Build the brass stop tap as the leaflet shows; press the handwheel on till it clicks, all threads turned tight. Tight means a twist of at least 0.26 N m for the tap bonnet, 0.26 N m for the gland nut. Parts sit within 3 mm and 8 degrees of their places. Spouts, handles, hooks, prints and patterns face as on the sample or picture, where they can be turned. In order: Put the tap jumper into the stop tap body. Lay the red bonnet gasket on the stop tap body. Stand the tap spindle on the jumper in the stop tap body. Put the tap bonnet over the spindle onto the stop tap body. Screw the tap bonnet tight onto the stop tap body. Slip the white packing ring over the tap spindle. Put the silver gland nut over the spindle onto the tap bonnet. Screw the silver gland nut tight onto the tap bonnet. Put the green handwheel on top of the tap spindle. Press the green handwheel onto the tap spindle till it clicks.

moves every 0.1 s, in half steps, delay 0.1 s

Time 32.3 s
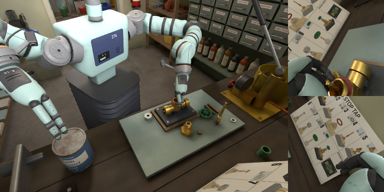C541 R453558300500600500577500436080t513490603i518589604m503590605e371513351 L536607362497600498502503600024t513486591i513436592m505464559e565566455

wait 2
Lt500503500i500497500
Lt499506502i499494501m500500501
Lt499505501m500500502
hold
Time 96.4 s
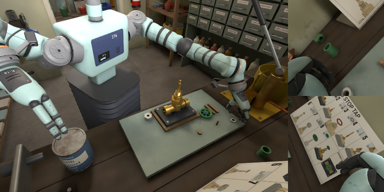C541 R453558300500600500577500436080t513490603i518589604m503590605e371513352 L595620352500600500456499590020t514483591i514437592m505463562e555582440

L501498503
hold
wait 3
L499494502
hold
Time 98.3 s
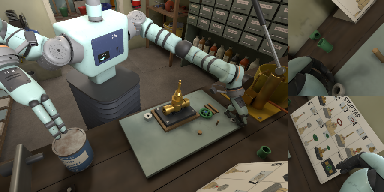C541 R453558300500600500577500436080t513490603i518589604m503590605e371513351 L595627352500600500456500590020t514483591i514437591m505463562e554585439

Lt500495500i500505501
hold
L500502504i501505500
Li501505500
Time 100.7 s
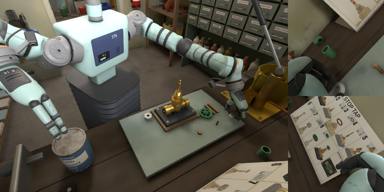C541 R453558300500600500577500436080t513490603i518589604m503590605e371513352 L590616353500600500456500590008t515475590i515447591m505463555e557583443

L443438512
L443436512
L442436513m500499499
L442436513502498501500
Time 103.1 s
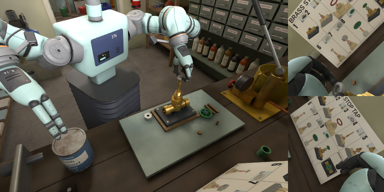C541 R453558300500600500577500436080t513490603i518589604m503590605e371513351 L536579362500600498452502588008t515475590i515447591m505462553e561562443

L500508504
L500504504
hold
hold
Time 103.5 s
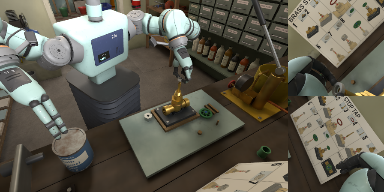C541 R453558300500600500577500436080t513490603i518589604m503590605e371513351 L536580362500600498452502588008t515475590i515447591m505462553e561563444

L501498503t500494498i501508496
L501502503t500489496i502512494m500500501
L498504503t501486494i503515491
L498502503
Lt501485493m500500499
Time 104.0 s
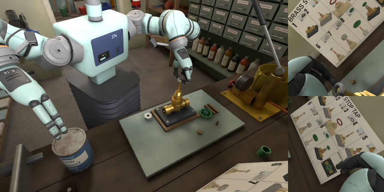C541 R453558300500600500577500436080t513490603i518589604m503590605e371513351 L536581362501600498452502588008t515475590i515448591m505462554e561564444

L501500503
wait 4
L500498504
hold
hold
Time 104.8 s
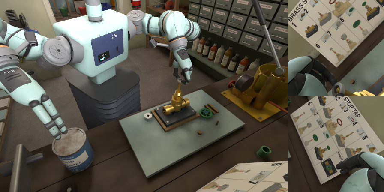C541 R453558300500600500577500436080t513490603i518589604m503590605e371513351 L536581362500600498452502588008t514475590i515448591m505462553e561564444

Lt501488496i503512494
Lt500496498i501504498
Lt500501500i499500500
Lt500502500i498499500
L500498504t500503500i499498500
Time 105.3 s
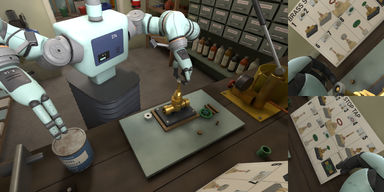C541 R453558300500600500577500436080t513490603i518589604m503590605e371513351 L536581362500600498452502588009t514476590i515447592m505462553e561564444

Lt500503500i500497499
Lt499506501i499493500m500500502
Lt499504500m500501505
Lm500502506
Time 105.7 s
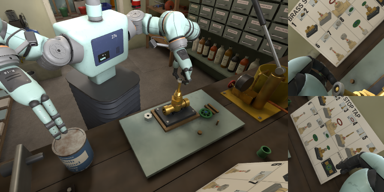C541 R453558300500600500577500436080t513490603i518589604m503590605e371513351 L536582362500600498452502588016t514481591i514442591m505463554e561564444

Lm500501506
Lm500500505
L499488502
L499478502
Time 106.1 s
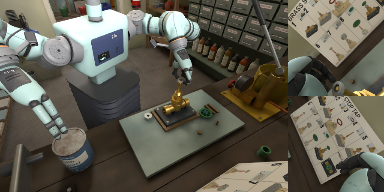C541 R453558300500600500577500436080t513490603i518589604m503590605e371513351 L536581362500600498452502588018t513482590i514439592m505464561e561563444

L500464504
L500452504503500499500m500500501
L501458503
L501472503
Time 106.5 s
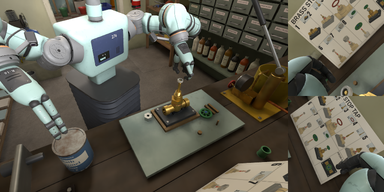C541 R453558300500600500577500436080t513490603i518589604m503590605e371513351 L536574362501600500452501588018t513482590i514439592m505464562e560557443

L500486504
hold
hold
hold
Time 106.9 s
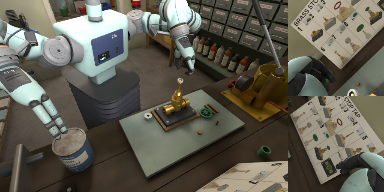C541 R453558300500600500577500436080t513490603i518589604m503590605e371513351 L536571362501600500452501588018t513482590i514439592m505464563e560556443

Lt501502503i500497504m500500503
Lt501509511i501488512m499496519
Lt501519514i501478513m499476537
Lt501525509i503477507m500454537
Lt499520503i505487502m501455523
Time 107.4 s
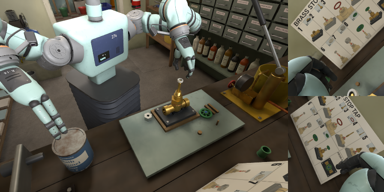C541 R453558300500600500577500436080t513490603i518589604m503590605e371513351 L536571362501600500452501588046t514495603i514421605m504453592e560556443

Lt498511499i505494499m501468507
Lm501485500
hold
L498496503t500497501i501502500m500502499
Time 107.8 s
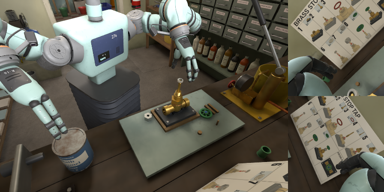C541 R453558300500600500577500436080t513490603i518589604m503590605e371513351 L536571362501600500452501588081t513510603i520413605m505412606e560556443

L490496501t500491501i500508500m500509499
L478500498t500489501i500511500m500512500
L460514496t500488500m500513500
L447530495t500489499i500509499m500511500e486516473
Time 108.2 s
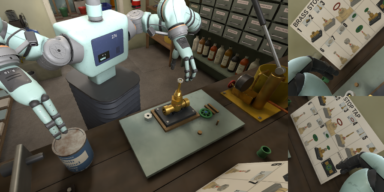C541 R453558300500600500577500436080t513490603i518589604m503590605e371513351 L532572362501600500452501588066t513501605i520423606m505421605e559555440

L445556494t500495500i500504500m500505500e486536473
L449580494501502503500t500495500i500505500m500503500e486552477
L451590495t500491500m500503500e485560479
L453592496t500497500m500501500e482564479
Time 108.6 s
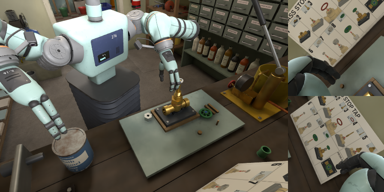C541 R453558300500600500577500436080t513490603i518589604m503590605e371513351 L521587360500600500452500588051t513493604i520429605m505429605e556565435

L453592496500502500500t500491500i500505500m500505500e478564482
L454588495t500502500i501500500m500499500e476562482
L457578497i500499500m500499500
L466564498
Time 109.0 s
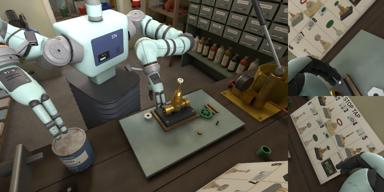C541 R453558300500600500577500436080t513490603i518589604m503590605e371513351 L510607358500600501453500588043t513487604i520432605m505432605e551578431

L477542500t500503500i500499500
L487524501
L493508503
hold
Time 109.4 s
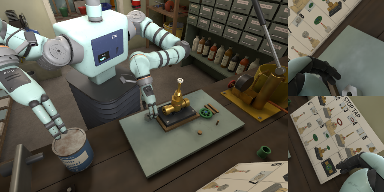C541 R453558300500600500577500436080t513490603i518589604m503590605e371513351 L506616357500600500453500588048t513491604i520431605m505430605e548582430

hold
hold
hold
L501504503
L501510503
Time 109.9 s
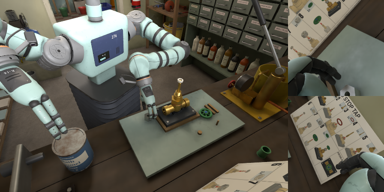C541 R453558300500600500577500436080t513490603i518589604m503590605e371513351 L506617357500600500453500588048t513491604i520431605m505430605e548583430

L501518503
L501522503
L499518502
L499512502
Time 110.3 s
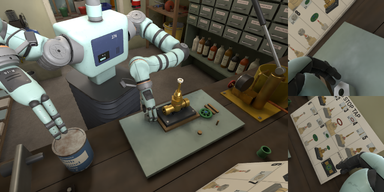C541 R453558300500600500577500436080t513490603i518589604m503590605e371513351 L506621357500600500453500588048t513491604i520431605m505430605e548586431

hold
L500500504
Lt500497500i500503500m500503500
Lt500495500i500505500m500505500
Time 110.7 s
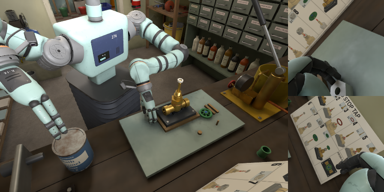C541 R453558300500600500577500436080t513490603i518589604m503590605e371513351 L506623357500600500453500588047t513491604i520431605m505431605e548586431

Lt500495500i500505500
Lt500495500i500505500m500505500
Lt500496500i500505500m500505500
Lt500496500i500505500m500505500
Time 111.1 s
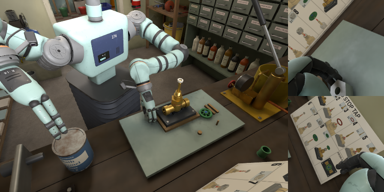C541 R453558300500600500577500436080t513490603i518589604m503590605e371513351 L506623357500600500453500588035t513485604i520438605m505437605e548586431

Lt500496500i500505500m500505500
Lt500496500i500505500m500505500
Lt500496500i500505500m500505500
Lt500498500i500501500m500501500
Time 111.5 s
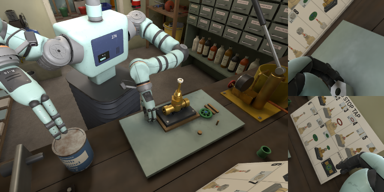C541 R453558300500600500577500436080t513490603i518589604m503590605e371513351 L506623357500600500453500588028t513483605i520443606m505442605e548586431

Lt500493499i499502499m500501499
Lt500491498i499503499m500502499
hold
Lt501491498i500505499m500505499
hold
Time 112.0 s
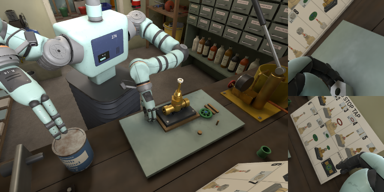C541 R453558300500600500577500436080t513490603i518589604m503590605e371513351 L506623357500600500453500588027t513481604i520442605m505442605e548586431

hold
L501488503
L501476503
L505458503
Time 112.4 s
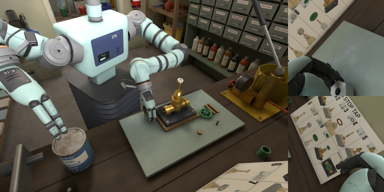C541 R453558300500600500577500436080t513490603i518589604m503590605e371513351 L506620357500600500453500588026t513481604i520442605m505442605e548585431

L513442506498498499500
L520430506498496499500
L526422507500494500500
L530420509502494501500
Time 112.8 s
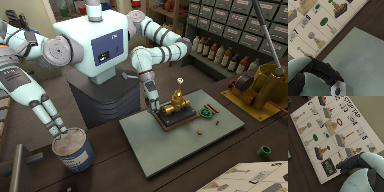C541 R453558300500600500577500436080t513490603i518589604m503590605e371513351 L510606358500600500451500587026t513481604i520442605m505442605e551575431

L530420509500494500500
L531420507500494500500
L529422506500494500500e509450508
L528422508500492500500e508452510
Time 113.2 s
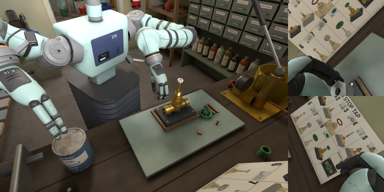C541 R453558300500600500577500436080t513490603i518589604m503590605e371513351 L517589359500600500447500585026t513481604i520442605m505442605e554563433

L530420509500492500500e506448509
L531420507500494500500e504448509
L531424507500494500500e503450511
L534436510501492498500e505462515
